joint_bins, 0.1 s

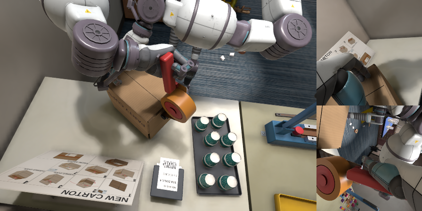R joints 109 22 -101 66 -15 77 1, 754 115 409, 14 93 -34, -98 7 -21, 0, tips 84 118 98, 31 59 97, 7 56 83. L joints 83 22 -76 106 42 -79 56, 661 -137 238, 0 -1 -100, -91 42 0, 86, tips 22 -5 154, 30 -111 155, 6 -111 154. Torso joints 535. Base. Camera 1032 104 784, -44 -12 -89, -33 95 3

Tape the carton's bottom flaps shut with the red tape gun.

130 128 129 127 128 130 130 0 128 128 128 128 128 128 128 128 128 128 128 128 128 128 128 128 188 128 128 128 128 128 128 128 128 128 128 128 128 128
